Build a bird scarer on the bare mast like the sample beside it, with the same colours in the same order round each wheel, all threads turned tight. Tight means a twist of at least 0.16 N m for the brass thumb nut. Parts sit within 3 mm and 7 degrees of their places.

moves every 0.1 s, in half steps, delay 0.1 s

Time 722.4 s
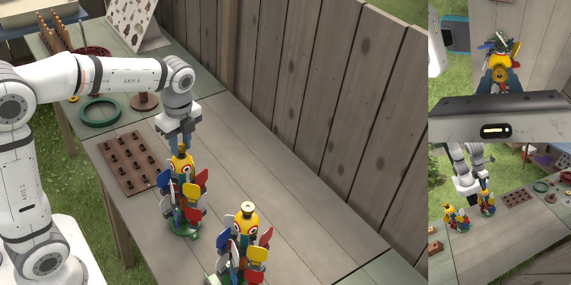C543 R481695452500600499581501559029e412608396

R500500500502610500500
R500500500500608500500
R500500500500608500500
R500500500500610500500
R500500500500610500500
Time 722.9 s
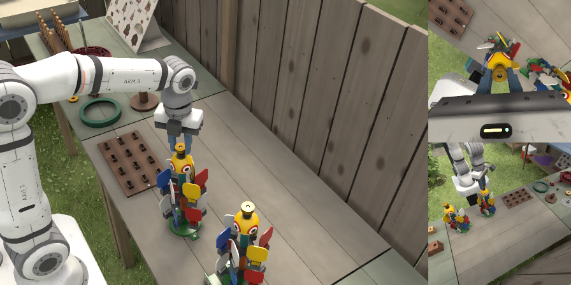C543 R480695452500600500596500473029e412608396

R500500500500610500500
R500500500500610500500
R500500500500610500500
R500500500500608500500
R500500500500608500500
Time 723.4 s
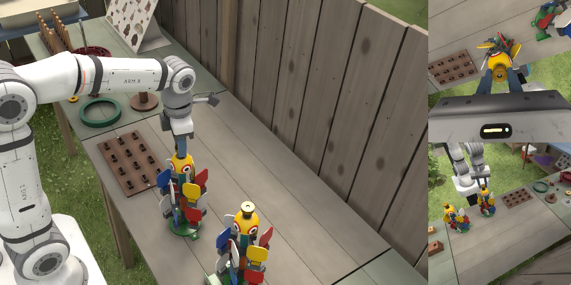C543 R480695452500600499518500402029e412608396

R500500500500610500500
R500500500500610500500
R500500500500610500500
R500500500500610500500
R500500500500610500500
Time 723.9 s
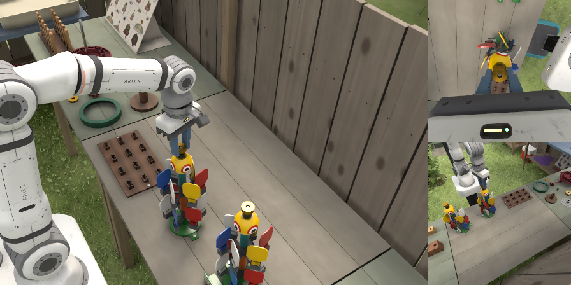C543 R480695452499600499427499432029e412608396

R500500500500608500500
R500500500500608500500
R500500500500608500500
R500500500500594500500
R500498500500576500500
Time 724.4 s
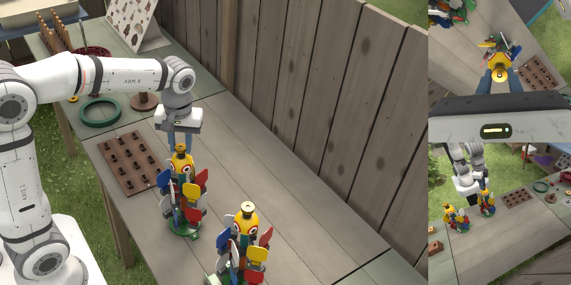C543 R480695452499600500403500522030e412608396

R500500500500556500500
R500500500500540500500
R498500500500528500500
R498500500500518500500
hold
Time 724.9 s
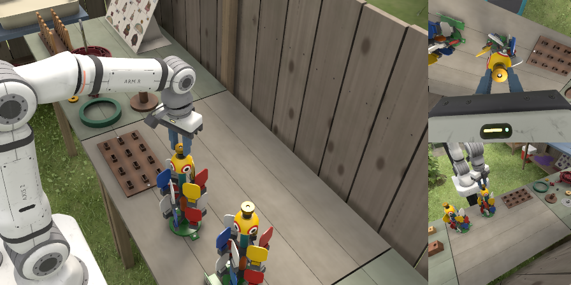C543 R481695452500600500419500559029e412608396

R500500500500504500500
hold
hold
R500500500500502500517
hold
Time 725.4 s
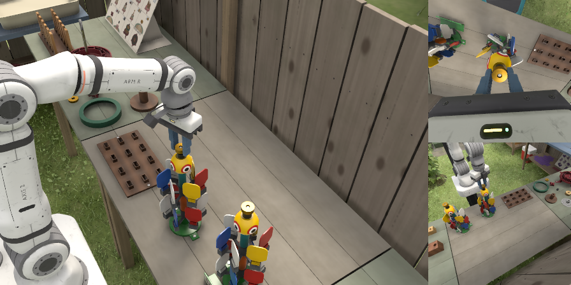C543 R480695452500600500420500561029e412608396

hold
hold
hold
hold
R500488500
R500466500
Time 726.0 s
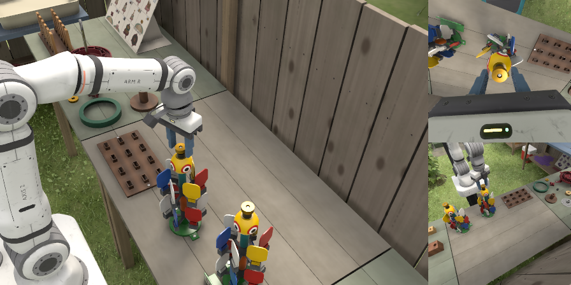C543 R480695452500600500421500561046e412608396

R495444497500500500504
R488426491
R474424479500500500517
R457436465
R451452459500500500514
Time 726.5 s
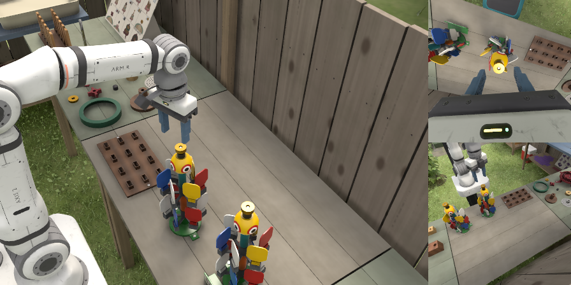C543 R477679449500600500421500561061e407608391

R455468464
R472482479
R488494491
R498498500
hold
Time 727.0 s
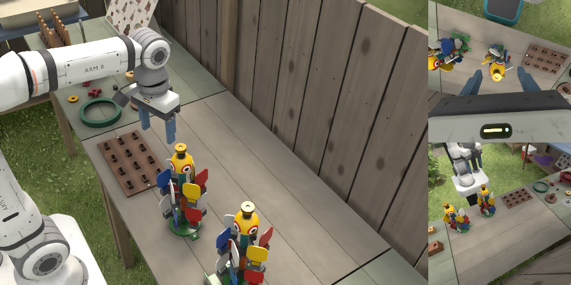C543 R469673443500600500421500561070e397608383

hold
hold
hold
hold
hold
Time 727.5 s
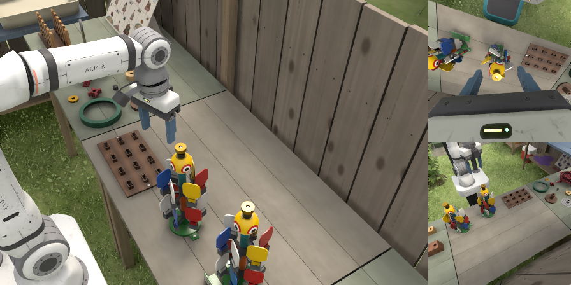C543 R469673443500600500421500561070e397608384

hold
hold
hold
hold
hold
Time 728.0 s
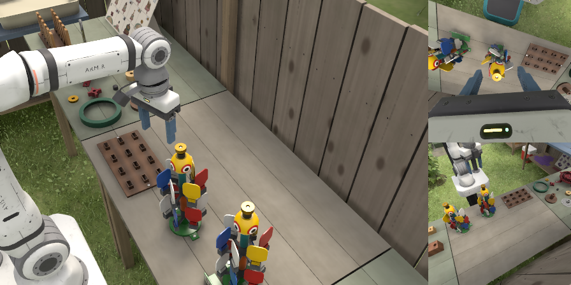C543 R469673443500600500421500561070e397608384

done
